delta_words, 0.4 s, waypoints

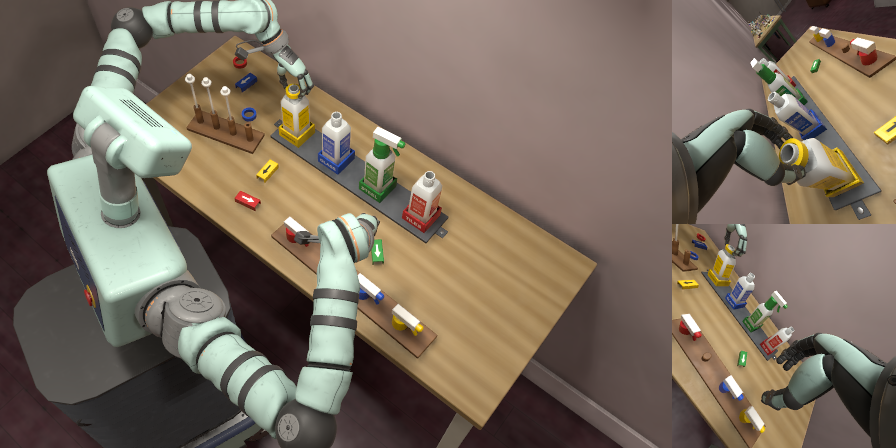R 50 1078 608, 0 100 0, 49 0 87, 40, tips 12 13 105, 20 65 106, 6 66 105. L -96 1204 1118, 0 100 0, -87 -1 49, 33, tips 12 -15 104, 21 -61 106, 5 -60 105. Base. Camera 1385, 0 85 52, 100 0 0

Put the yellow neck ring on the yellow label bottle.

R right 0 open 1t500500500i500500500m500500500 L left 1 down 12 close 15t501490498i499506499m500504499
